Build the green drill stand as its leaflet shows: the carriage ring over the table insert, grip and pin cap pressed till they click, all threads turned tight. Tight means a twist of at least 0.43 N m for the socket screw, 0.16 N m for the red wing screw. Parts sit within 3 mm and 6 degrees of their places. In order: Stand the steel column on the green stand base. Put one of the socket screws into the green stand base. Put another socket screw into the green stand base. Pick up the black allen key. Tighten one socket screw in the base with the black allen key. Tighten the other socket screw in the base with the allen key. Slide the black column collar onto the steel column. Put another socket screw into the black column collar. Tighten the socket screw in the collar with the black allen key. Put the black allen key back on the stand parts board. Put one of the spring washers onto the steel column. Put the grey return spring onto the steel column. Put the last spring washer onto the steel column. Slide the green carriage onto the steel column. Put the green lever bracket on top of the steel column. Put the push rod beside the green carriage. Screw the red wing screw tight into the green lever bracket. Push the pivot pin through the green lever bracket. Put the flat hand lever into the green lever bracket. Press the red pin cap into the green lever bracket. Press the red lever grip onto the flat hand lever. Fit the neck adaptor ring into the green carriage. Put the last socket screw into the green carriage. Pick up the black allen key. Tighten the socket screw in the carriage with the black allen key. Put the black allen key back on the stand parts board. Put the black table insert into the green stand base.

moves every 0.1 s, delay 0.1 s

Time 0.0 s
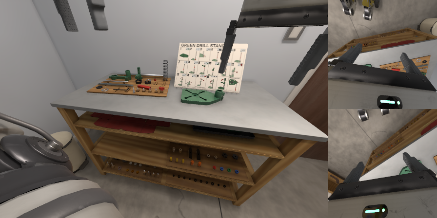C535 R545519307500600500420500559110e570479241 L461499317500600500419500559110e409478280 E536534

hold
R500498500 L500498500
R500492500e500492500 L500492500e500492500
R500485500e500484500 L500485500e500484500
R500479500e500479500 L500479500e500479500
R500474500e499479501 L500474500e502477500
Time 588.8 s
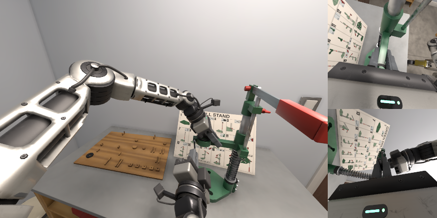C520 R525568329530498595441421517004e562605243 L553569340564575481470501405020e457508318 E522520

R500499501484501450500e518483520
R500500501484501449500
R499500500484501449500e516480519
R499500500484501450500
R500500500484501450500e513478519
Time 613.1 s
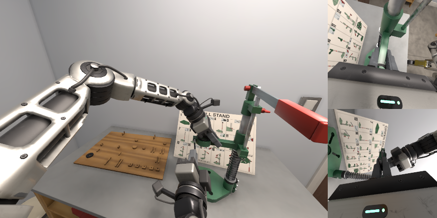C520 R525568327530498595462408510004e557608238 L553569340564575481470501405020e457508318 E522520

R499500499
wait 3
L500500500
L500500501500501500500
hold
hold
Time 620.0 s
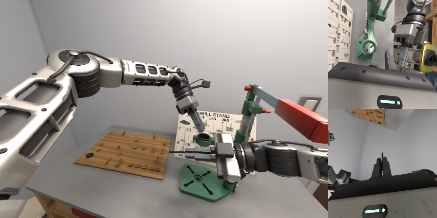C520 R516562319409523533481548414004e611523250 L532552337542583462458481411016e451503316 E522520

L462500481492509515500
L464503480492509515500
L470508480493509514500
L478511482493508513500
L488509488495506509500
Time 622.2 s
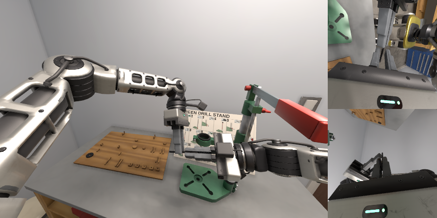C520 R516561319408523533481548414004e611523250 L512562320504583444453452426005e446505317 E522520

hold
L500500500
R500500500
hold
hold
R500500500500500500511
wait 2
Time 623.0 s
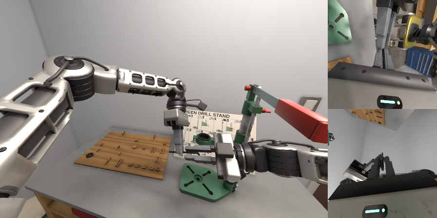C520 R516562319409523533480548414015e611523250 L512562320504583444453452426004e446505317 E522520

hold
R506498498
R518495493
R525494491501500499500
R525494491504500498500
R521495493508501497500 L496505508502500497500
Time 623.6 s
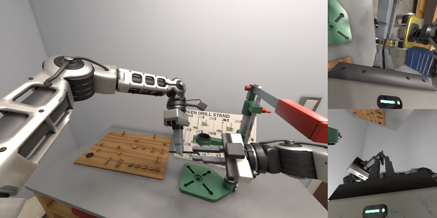C520 R522560317409523534480548415015e613521245 L512562320504583444453452426004e446505317 E522520

R517496495513501495500 L488513522506500491500
R515497495517501493500 L481521532509500486500
R515497495518502492500 L476525535510500484500
R517497495517502493500 L473529532510500484500
R518496494517502492500 L469531528510499485500
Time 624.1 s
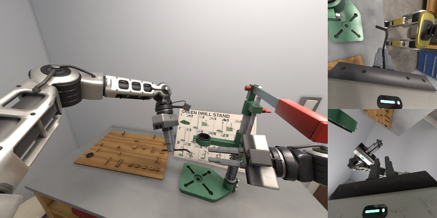C520 R532558313412523542485569430015e619523233 L505570332519586454446470421004e434511318 E522520

R518496493517502492500 L466534524508499487500
R518495493517501492500 L463534519507498489500
R520496493516501491500 L462535513506498490500
R520495491516502491500 L460534509506498490500
R520495491516502491500 L459533507506498490500
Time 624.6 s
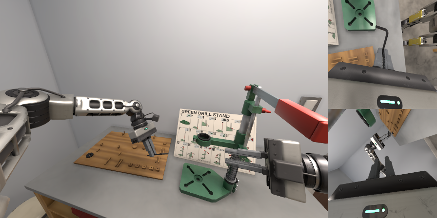C520 R543555309417521552497591458015e624527218 L484590344543584468444497417004e407527312 E522520

R521494491516501491500 L459532505507497489500
R522493490516501490500 L459530505508495488500
R522493489516502490500 L459527506509494486500
R521493489516502490500 L458521509510492487500
R520492489516502490500 L456515516510489489500
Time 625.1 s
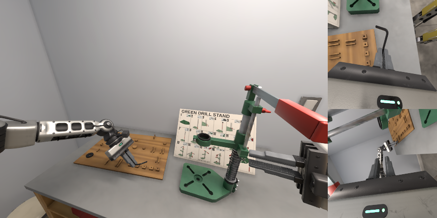C520 R554552304422519560512598484015e625531206 L464605347561577482451519415004e392537301 E522520

R519491489515502489500 L457511520510487494500
R517490489515502489500 L459509522510485500500
R515490490515501489500 L464507521509485505500
R515490491515501489500 L469506519507485509500
R515490491515502489500 L474506517506487513500
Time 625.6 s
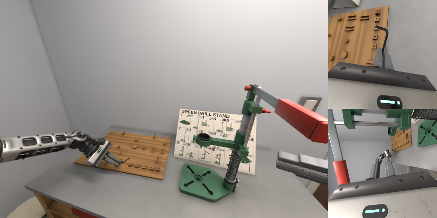C520 R563547298428516568531594512015e623536192 L442611357567573512474538411004e383542288 E522520

R514490491515502488500 L478506515505488515500
R514491492514502488500 L481505513505489515500
R515491494514502488500 L482505512505490516500
R516492494514502488500 L483505511505491516500
R516493495514502487500 L485505510505492517500
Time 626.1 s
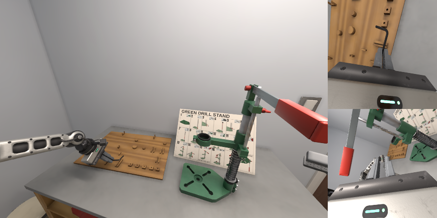C520 R572542294434511574554576536015e620542181 L429615365538586534484542411004e382542284 E522520

R516493495513502487500 L487505508505493517500
R517494496513502487500 L489505506505493516500
R518494497513503487500 L492504504504494512500
R518495497513503487500e495510492 L496503502502497507500
R518495497513502486500e496512493 L498501501501499503500
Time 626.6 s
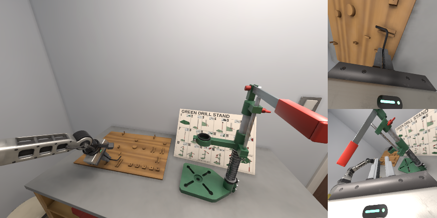C520 R581538291440508580572550549015e617546176 L423617369511589544483545413004e383542287 E522520

R518496497512502486500e497508496
R519497497512503486500
R519497498512503486500 L500500500
R518497498511503486500
R518498498510503486500
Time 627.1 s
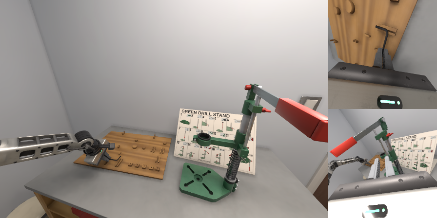C520 R590536290445504583582520553015e616548173 L423617369509589545483546413004e383542287 E522520

R514498498508502489500
R508499499504501494500
R503500500501501498500
hold
hold
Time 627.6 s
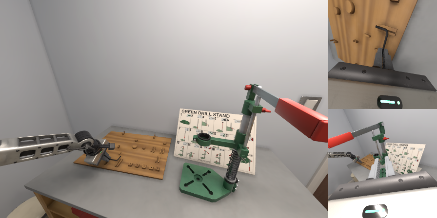C520 R597535289449503586586500552015e615550172 L423617369509589545482545413004e383542287 E522520

hold
L500507500
L501513500499500500500
L501514500
L501509500
